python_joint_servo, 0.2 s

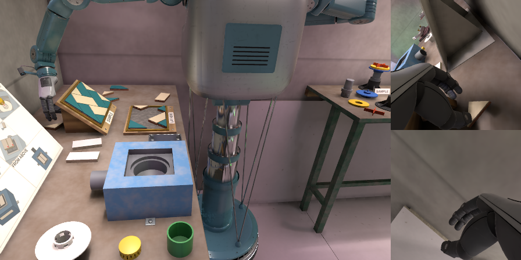R joints 43 82 -60 138 -143 63 -113, 369 -310 212, 0 0 -100, 100 -1 0, 32, tips 15 23 124, 24 70 125, 7 70 126. L joints 10 91 -84 60 -55 63 -32, -6 685 60, 2 -4 -100, 95 30 1, 37, tips 15 -21 125, 24 -73 125, 6 -73 125. Torso joints 439. Base. Camera -956 294 490, 87 -14 -47, -14 -99 5
right.servo_j([0.743, 1.439, -1.056, 2.417, -2.499, 1.100, -1.969])
right.gripper.move(0.032)
right.move_thumb(0.015, 0.023, 0.124)
right.move_index(0.024, 0.070, 0.125)
right.move_middle(0.007, 0.070, 0.126)
left.servo_j([0.175, 1.581, -1.467, 1.042, -0.954, 1.106, -0.552])
left.gripper.move(0.037)
left.move_thumb(0.015, -0.021, 0.125)
left.move_index(0.024, -0.073, 0.125)
left.move_middle(0.006, -0.073, 0.125)
torso.move(0.439)
base.move(0.000, 0.000, 0.000)

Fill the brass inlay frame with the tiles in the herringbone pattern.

right.servo_j([0.744, 1.437, -1.056, 2.417, -2.499, 1.102, -1.969])
left.servo_j([0.174, 1.527, -1.464, 0.980, -0.962, 1.112, -0.549])
left.move_thumb(0.016, -0.021, 0.125)
left.move_middle(0.006, -0.074, 0.126)
